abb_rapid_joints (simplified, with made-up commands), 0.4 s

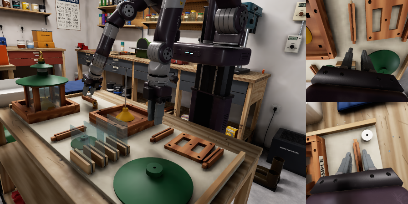R joints 11 44 68 47 -76 29 -43, 457 -376 861, 11 -51 -86, -98 -22 0, 34. L joints 2 36 45 85 1 15 -3, 421 200 912, 0 0 -100, 1 100 0, 27. Torso joints 846. Base. Camera 810 690 1175, -58 -75 -31, -80 59 7
T_ROB_R: MoveAbsJ [11.4,44.1,67.7,46.6,-76.1,29.1,-43.4], v10, fine, tool0;
T_ROB_R: g_MoveTo 34.0;
T_ROB_L: MoveAbsJ [2.0,36.0,44.6,84.5,0.6,14.6,-3.0], v10, fine, tool0;
T_ROB_L: g_MoveTo 27.3;
Set_torso [845.7];
Set_base [0.0,0.0,0.0];

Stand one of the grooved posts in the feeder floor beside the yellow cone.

T_ROB_R: MoveAbsJ [13.0,50.9,65.3,42.0,-77.6,29.0,-43.6], v80, fine, tool0;
T_ROB_L: MoveAbsJ [1.9,36.0,44.6,84.5,0.6,14.6,-2.9], v10, fine, tool0;
Set_base [0.1,0.1,0.0];
